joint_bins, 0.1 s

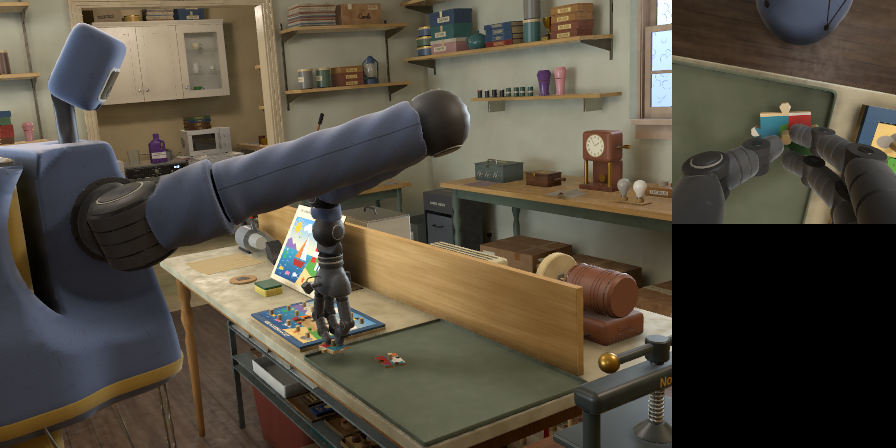R joints 108 34 -117 128 -68 2 95, 580 -122 63, 0 1 -100, 7 100 1, 1, tips 0 -12 177, 15 14 178, -15 8 177. Torso joints 641. Base. Camera -372 -1386 656, 60 78 -20, 78 -62 -8

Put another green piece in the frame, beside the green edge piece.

130 126 130 126 127 133 113 0 128 128 128 128 128 128 128 128 128 128 128 128 128
